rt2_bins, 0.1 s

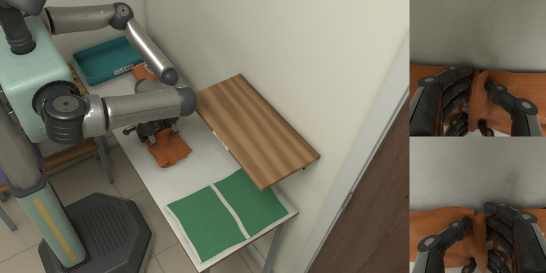R 372 -9 780, 6 3 -100, -3 100 3, 21, tips 0 -18 144, 23 17 147, 0 20 146, -23 20 147. L 474 -5 781, -5 2 -100, 4 -100 -2, 21, tips 0 19 145, 23 -18 147, 0 -20 146, -23 -21 147. Base. Camera 15 -1028 2130, 33 53 -78, 85 -52 1

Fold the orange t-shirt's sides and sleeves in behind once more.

0 128 127 128 128 128 128 225 128 129 128 128 127 128 128 127 129 128 127 128 128 127 128 128 128 128 229 128 127 128 128 129 128 128 129 128 128 129 128 128 128 128
